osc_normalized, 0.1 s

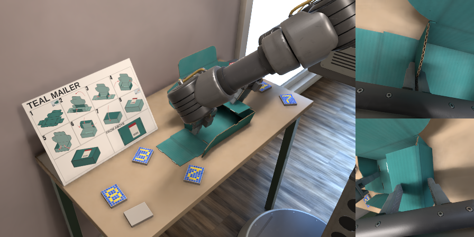R 429 -30 84, 27 41 -87, -2 -90 -43, 55. L 480 175 26, 27 -4 -96, -14 -99 0, 2. Camera -103 973 875, 50 -60 -62, -76 -65 0

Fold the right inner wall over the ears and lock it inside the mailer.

[0.003, -0.001, 0.006, 0.036, -0.008, 0.012, 0.01, -0.002, 0.001, -0.005, -0.008, -0.010, 0.008, 0.93]
